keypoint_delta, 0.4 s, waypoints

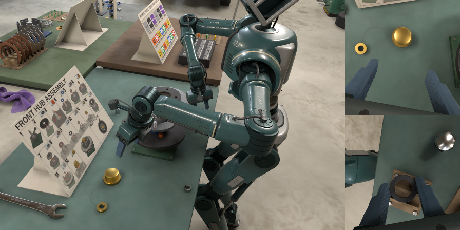R 186 819 1207, 24 97 3, -94 24 -25, 39. L -100 649 751, -28 94 19, 56 0 83, 69. Base. Camera 845, 3 57 82, 100 -6 0

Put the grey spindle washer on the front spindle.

R434409446476506443492493463 L500500500 B500500500
